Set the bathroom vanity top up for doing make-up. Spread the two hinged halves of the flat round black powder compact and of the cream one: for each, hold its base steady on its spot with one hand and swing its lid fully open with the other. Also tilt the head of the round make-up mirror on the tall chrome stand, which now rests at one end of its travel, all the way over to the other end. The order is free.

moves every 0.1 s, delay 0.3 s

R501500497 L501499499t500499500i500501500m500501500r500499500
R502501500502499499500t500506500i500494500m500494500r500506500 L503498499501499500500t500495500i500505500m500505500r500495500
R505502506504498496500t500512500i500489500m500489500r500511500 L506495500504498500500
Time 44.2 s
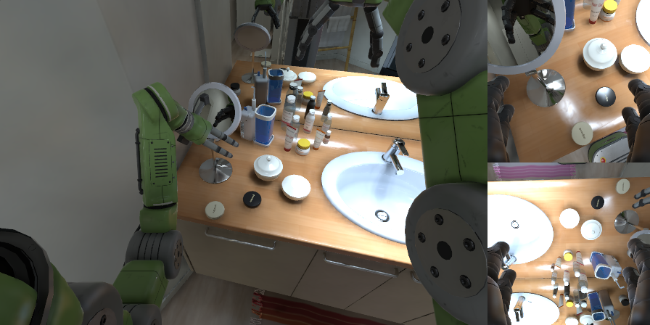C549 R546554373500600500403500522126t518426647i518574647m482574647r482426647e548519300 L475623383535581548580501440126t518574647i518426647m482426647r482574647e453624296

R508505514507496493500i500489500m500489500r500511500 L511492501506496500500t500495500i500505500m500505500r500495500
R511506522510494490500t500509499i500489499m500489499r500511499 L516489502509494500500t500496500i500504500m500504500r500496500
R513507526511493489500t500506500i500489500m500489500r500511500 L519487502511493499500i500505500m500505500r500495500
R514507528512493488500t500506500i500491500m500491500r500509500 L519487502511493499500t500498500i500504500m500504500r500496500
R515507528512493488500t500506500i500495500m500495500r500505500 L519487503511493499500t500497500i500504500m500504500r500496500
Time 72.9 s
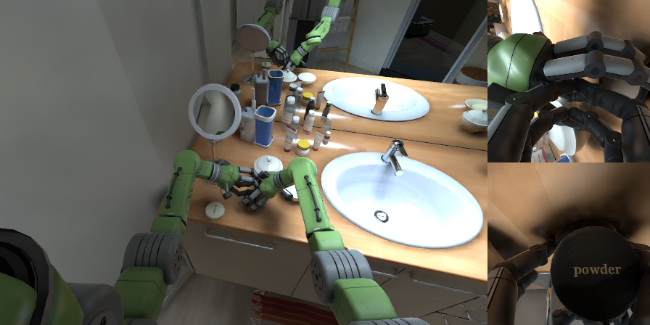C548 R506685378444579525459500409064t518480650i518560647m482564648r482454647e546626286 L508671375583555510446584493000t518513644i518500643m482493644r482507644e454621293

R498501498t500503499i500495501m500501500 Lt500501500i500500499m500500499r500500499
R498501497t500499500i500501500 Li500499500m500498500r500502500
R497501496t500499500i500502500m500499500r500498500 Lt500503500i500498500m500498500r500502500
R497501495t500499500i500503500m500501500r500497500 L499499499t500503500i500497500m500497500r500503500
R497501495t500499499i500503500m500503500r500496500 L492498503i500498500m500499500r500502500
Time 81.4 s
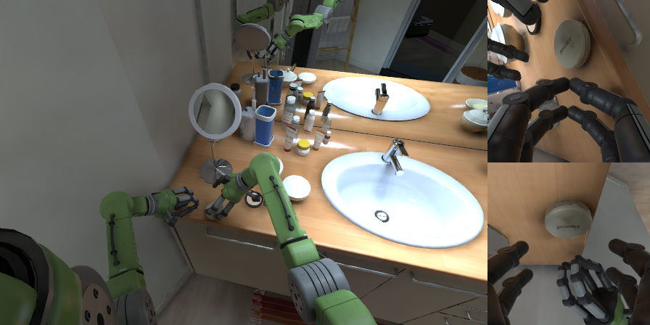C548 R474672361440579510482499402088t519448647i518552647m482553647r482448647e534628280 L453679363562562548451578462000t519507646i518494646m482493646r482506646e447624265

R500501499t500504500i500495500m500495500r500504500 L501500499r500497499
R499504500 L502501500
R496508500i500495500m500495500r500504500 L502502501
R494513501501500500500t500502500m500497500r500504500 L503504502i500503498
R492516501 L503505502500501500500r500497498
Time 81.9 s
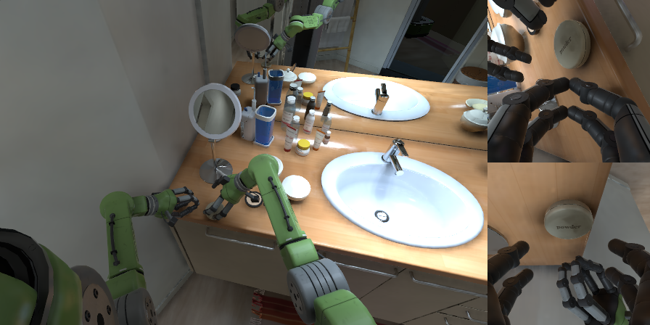C548 R474673361440579511482499402085t519450647i518550646m482551647r482449647e534628280 L453679363562562548451578462000t519507646i518494646m482493646r482506646e447624265

R492516501t500504500i500490500m500491500r500509500 L503505503
R494514501t500499500i500499500m500499500r500501500 L503505503501501500500
R498511500t500503500i500493500m500493500r500507500 L504505502
R500509499t500499500i500504500m500504500r500497500 L503503502500501500500
R501505499r500497500 L503503501500501500500
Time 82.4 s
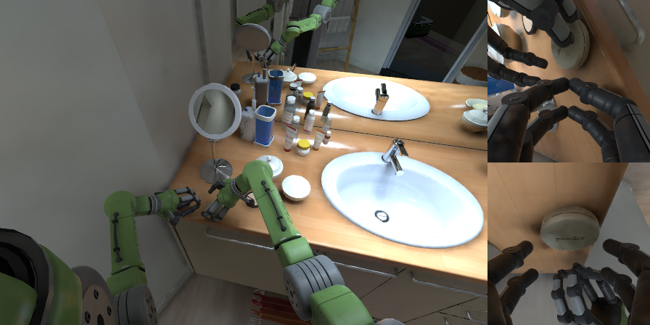C548 R470681362440579511482500402073t519454647i518543647m482544647r482456647e532627281 L455681365563562547451579463000t519507646i518494646m482493646r482506646e446625266

R501503499 L502502500
hold
L501499499
L501499499
hold
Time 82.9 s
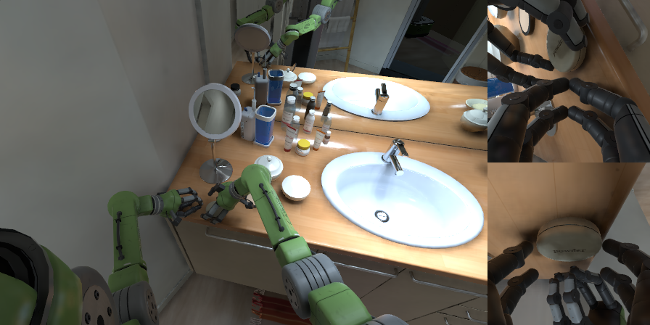C548 R470685362440579511482500402076t519454647i518546647m482546647r482454647e532627282 L456684366564562546450579464000t519507646i518493646m482493646r482506646e446626268

Rt500517500i500486500
Rt500520501i500490502
Rt500520501i500491502
Rt500520500i500493503
Rt499521498
Ri500486501
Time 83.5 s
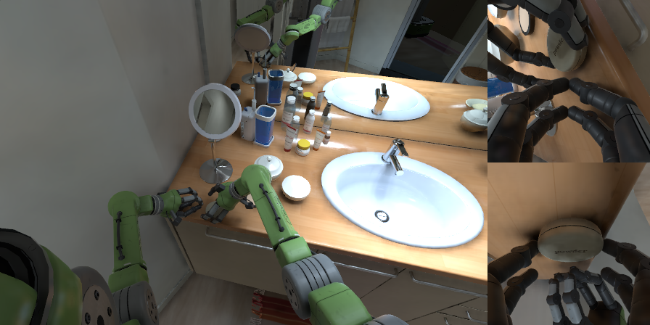C548 R470685362440579511482500402065t519463648i518544648m482546647r482454647e532627282 L456684366564562546450579464000t519507646i518493646m482493646r482506646e446626268

Rt500513498i500481501
Ri500478500
Rt500510498
hold
hold
